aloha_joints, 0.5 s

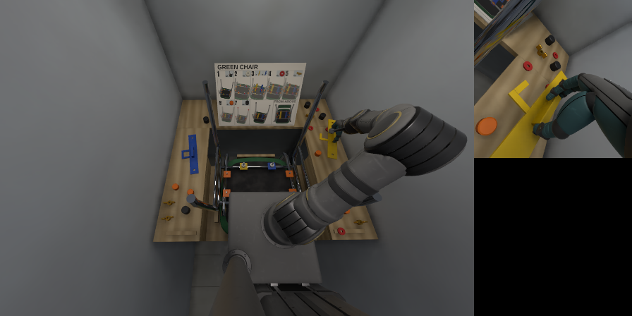R joints 58 26 19 108 9 15 -41, 440 -293 243, -11 -11 -99, 97 -23 -8, 47, tips 13 10 104, 21 63 105, 4 76 105. Torso joints 507. Base. Head 0 62. Camera 9 158 840, 47 0 -88, 0 -100 0
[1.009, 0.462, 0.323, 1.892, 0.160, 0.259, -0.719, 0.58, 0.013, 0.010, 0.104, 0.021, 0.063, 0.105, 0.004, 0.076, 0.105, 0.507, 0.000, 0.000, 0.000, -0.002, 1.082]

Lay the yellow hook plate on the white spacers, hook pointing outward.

[1.007, 0.464, 0.322, 1.890, 0.159, 0.258, -0.718, 0.40, 0.013, 0.035, 0.100, 0.020, 0.061, 0.105, 0.005, 0.055, 0.101, 0.507, -0.107, -0.001, -0.002, -0.002, 1.082]
